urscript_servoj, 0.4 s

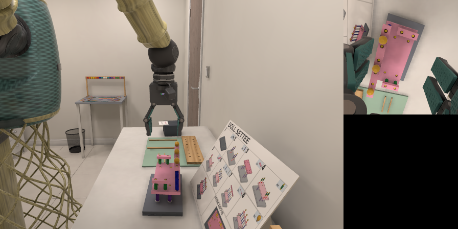R joints 147 50 6 126 -77 -46 -30, 558 -396 276, 1 1 -100, -96 27 -1, 80. Torso joints 822. Base. Camera 412 -1043 493, 25 94 -25, 97 -25 0
servoj([2.5728, 0.8799, 0.1120, 2.1962, -1.3429, -0.8001, -0.5162])
rq_move(72)
set_torso([0.822])
set_base([0.000, 0.000, 0.0000])

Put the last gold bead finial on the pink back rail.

servoj([2.5840, 0.8801, 0.1071, 2.1978, -1.3317, -0.8136, -0.5246])
set_base([0.000, 0.000, -0.0002])
